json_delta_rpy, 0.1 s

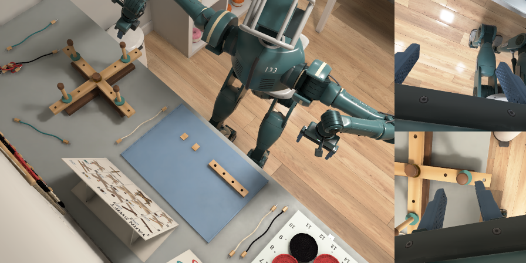R 263 -546 1075, 5 -36 -93, -99 -13 -1, 42. L 248 343 1030, -1 0 -100, 0 -100 0, 110. Base. Camera 1019 303 2370, -38 -23 -89, -57 82 3

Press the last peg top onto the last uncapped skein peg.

{"done": true}
